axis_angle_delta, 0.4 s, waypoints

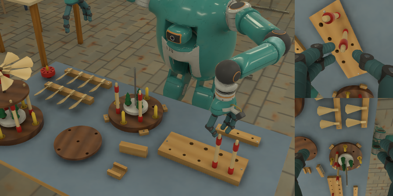R 470 -311 1140, -1 4 -100, -100 -5 0, 115, tips 0 -67 146, 12 65 146, -12 65 147. L 584 386 964, -5 2 -100, 89 -45 -6, 27, tips 0 22 145, 12 -22 146, -12 -22 147. Base. Camera 1420 624 1709, -68 -43 -59, -53 85 0

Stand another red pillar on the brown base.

right position: 0.0 0.0 0.0; gripper: 11.6; thumb: 0.0 -0.1 0.0; index: 0.0 0.0 0.0; middle: 0.0 0.0 0.0
left position: 0.0 -0.3 -4.6; rotation: 0.97 -0.22 0.00 0.7; gripper: 2.7; thumb: 0.0 0.0 0.0; index: 0.0 0.1 0.0; middle: 0.0 0.0 0.0
base: 0.0 0.0 0.0
